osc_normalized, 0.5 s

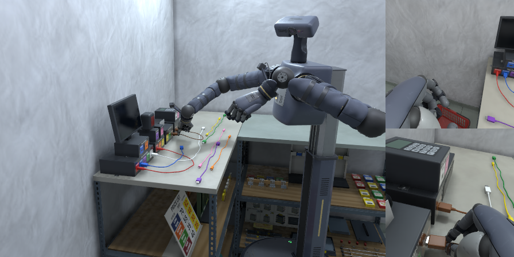R 584 -364 39, 42 -21 -88, -43 -90 1, 0, tips 9 47 122, 15 61 128, 6 45 63, -10 43 56, -22 42 51. L 390 362 312, 18 -48 -86, -94 -34 0, 15, tips 17 -26 106, 17 -68 108, 7 -44 74, -10 -40 66, -21 -39 60. Base. Camera 637 1544 636, -7 -96 -29, -100 7 0

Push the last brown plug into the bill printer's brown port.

[-0.113, 0.035, -0.005, 0.000, 0.000, 0.000, 0.99, 0.000, 0.000, 0.000, 0.000, 0.000, 0.000, 0.000, 0.000, 0.000, 0.000, 0.000, 0.000, 0.000, 0.000, 0.000, 0.057, -0.012, -0.017, 0.003, 0.015, 0.000, 0.68, 0.000, 0.000, 0.000, 0.000, 0.000, 0.000, 0.000, 0.000, 0.000, 0.000, 0.000, 0.000, 0.000, 0.000, 0.000, 0.002, 0.000, 0.001]
